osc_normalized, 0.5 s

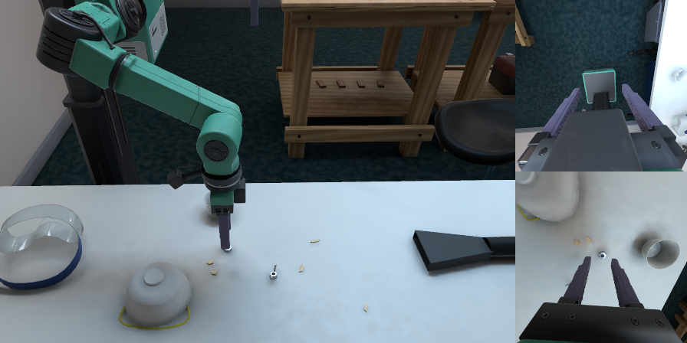R 323 -563 52, -1 1 -100, 0 100 1, 38. L 388 -47 319, 0 0 -100, 0 -100 0, 80. Camera 374 -1098 644, 2 78 -63, 100 -2 0

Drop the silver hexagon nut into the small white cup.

[-0.007, 0.003, -0.028, 0.000, 0.000, 0.000, 0.04, 0.000, 0.000, 0.000, 0.000, 0.000, 0.000, -1.00]
